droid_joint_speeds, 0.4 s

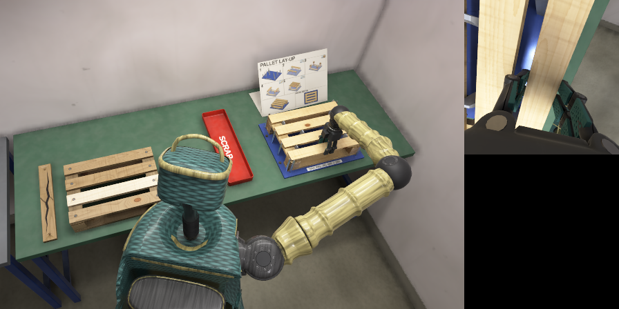R joints 116 51 39 83 -68 -64 -99, 815 -498 115, -1 0 -100, -88 -48 1, 54. Torso joints 723. Base. Camera -388 -118 1568, 59 4 -81, 16 -98 7

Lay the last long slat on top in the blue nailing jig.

[-0.02, 0.01, 0.02, 0.00, -0.02, 0.00, 0.01, 0.62, -0.001, 0.000, 0.000, 0.000]
